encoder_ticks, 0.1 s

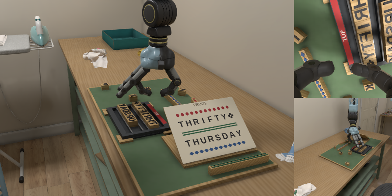R joints -39 70 -5 111 -92 -5 -53, 487 290 78, -2 0 -100, -100 -3 2, 29, tips 0 -27 158, 30 125 157, 0 25 160, -30 123 159. Torso joints 843. Camera 452 -630 484, 0 91 -41, 100 0 1
1608,2843,1991,3311,999,1987,1447,29,0,-27,158,30,125,157,0,25,160,-30,123,159,843

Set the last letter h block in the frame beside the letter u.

1545,2854,1930,3283,912,1925,1607,29,0,-27,158,30,125,157,0,24,160,-30,125,157,844
